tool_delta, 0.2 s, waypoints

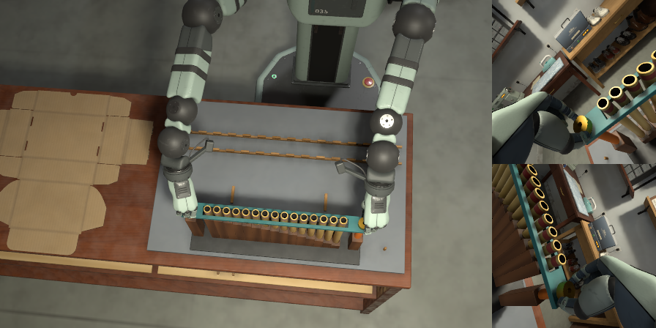R -211 1409 391, -16 99 -5, 26 -1 -96, 10, tips 11 23 104, 14 56 105, 5 36 57, -8 34 51. L 208 1407 350, -6 100 -1, -3 1 100, 10, tips 13 -24 104, 12 -57 105, 5 -36 59, -9 -34 52. Base. Camera 1664, -5 94 33, 100 5 0

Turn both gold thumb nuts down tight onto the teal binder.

R500500500504520545490t504518495i502483494m500500498r500500499 L502501500502480543490t501482494i503519494m500500498r500500498 B500500500
